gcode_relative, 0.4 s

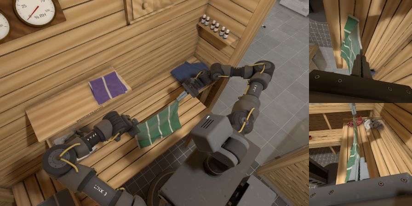R 415 -323 259, 21 83 -52, 97 -14 17, 2. L 466 2 264, 9 -42 -90, 97 -15 17, 2. Base. Camera 110 244 1189, 36 -40 -85, -72 -70 2

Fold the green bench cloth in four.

T1 G91 G1 X41.2 Y-5.9 Z-35.0 A-1.4 B-6.6 C-0.3 S2.1
T2 G91 G1 X40.4 Y-5.5 Z-34.7 A-1.3 B-6.8 C0.0 S0.1
